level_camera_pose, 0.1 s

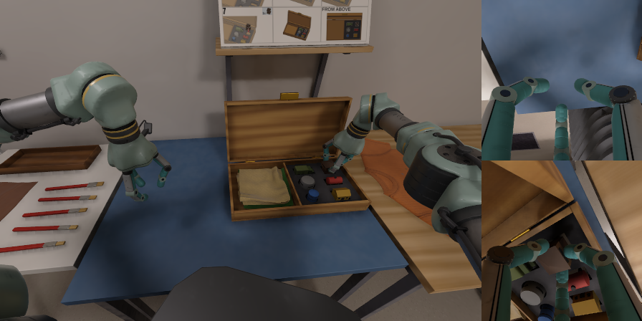R 337 467 532, -13 98 13, 54 18 -82, 28, tips 0 -28 146, 9 6 146, -24 15 146. L -231 360 325, 0 100 0, 88 0 47, 39, tips 0 28 146, 24 -14 146, -24 -14 147. Base. Head 15 40. Camera 521, 0 65 76, 100 0 0
R584617383487598513554518418028t500500500i500500500m500500500 L442590331500600500588500547039t500500500i500500500m500500500 B500500500 E500500

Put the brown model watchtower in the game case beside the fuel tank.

R584617383487598513554518418013t500504499i496499498m506496498 Lt500499500
